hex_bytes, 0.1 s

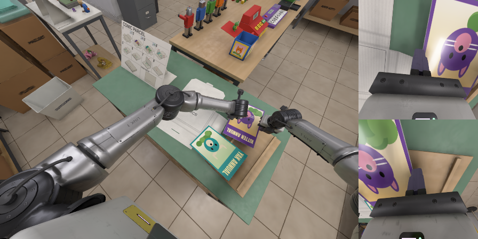R 469 625 249, 10 98 15, 86 -1 -50, 0. L 307 621 346, 21 89 39, 86 1 -50, 0. Base. Camera 1527, 0 90 43, 100 0 0

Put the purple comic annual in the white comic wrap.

7867607E97D27F78D4FD181C76A8027938028C5FFF800800800
